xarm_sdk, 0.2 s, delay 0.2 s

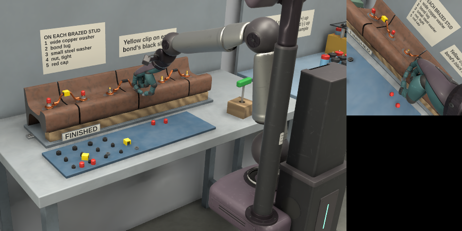R 541 133 923, -1 0 -100, 97 24 -1, 2, tips 18 34 106, 19 58 108, 7 44 65, -10 40 59, -21 39 53. Base. Camera -711 1003 1539, 71 -57 -41, -61 -79 4
arm.set_servo_cartesian([541.4, 133.0, 922.8, -179.4, 0.1, 103.6])
arm.set_gripper_position(16)
arm.move_thumb(17.6, 33.9, 106.0)
arm.move_index(18.7, 57.8, 107.8)
arm.move_middle(6.7, 43.7, 65.0)
arm.move_ring(-9.6, 40.4, 58.5)
arm.move_little(-20.8, 39.1, 53.4)
base.move(0.0, 0.0, 0.0)

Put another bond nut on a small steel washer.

arm.set_servo_cartesian([637.1, 82.0, 942.7, -180.0, -0.2, 114.4])
arm.set_gripper_position(0)
arm.move_thumb(18.4, 36.5, 104.7)
arm.move_index(19.3, 54.2, 106.0)
arm.move_middle(6.7, 43.8, 64.9)
arm.move_ring(-9.8, 40.6, 58.2)
arm.move_little(-20.2, 38.9, 53.6)
base.move(-0.2, -0.1, 0.0)
